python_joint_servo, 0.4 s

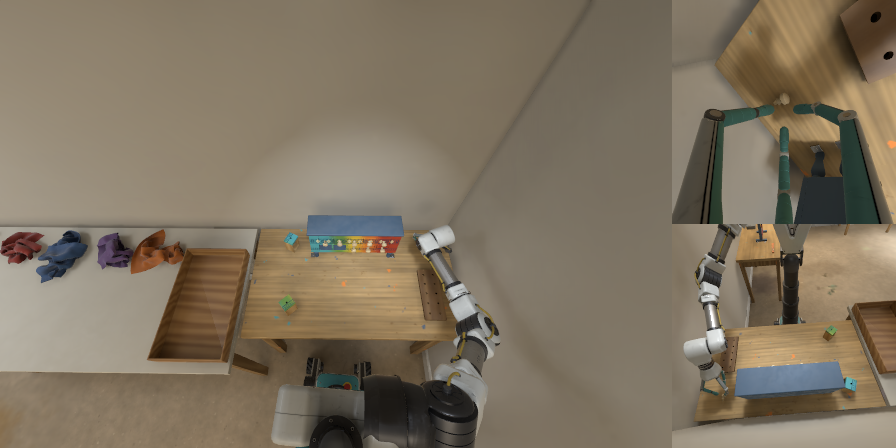R joints 38 37 -44 73 41 -64 -96, 717 -377 870, 39 0 -92, -45 87 -20, 35, tips 0 -24 199, 20 11 199, -20 12 199. Torso joints 528. Base. Camera 46 -4 2040, 54 5 -84, 8 -100 -1
arm.servo_j([0.669, 0.640, -0.776, 1.266, 0.713, -1.115, -1.668])
arm.gripper.move(0.035)
arm.move_thumb(0.000, -0.024, 0.199)
arm.move_index(0.020, 0.011, 0.199)
arm.move_middle(-0.020, 0.012, 0.199)
torso.move(0.528)
base.move(0.000, 0.000, 0.000)

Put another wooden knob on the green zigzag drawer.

arm.servo_j([0.671, 0.629, -0.781, 1.227, 0.713, -1.089, -1.685])
arm.gripper.move(0.024)
arm.move_thumb(0.000, -0.019, 0.198)
arm.move_index(0.012, 0.007, 0.197)
arm.move_middle(-0.013, 0.008, 0.197)
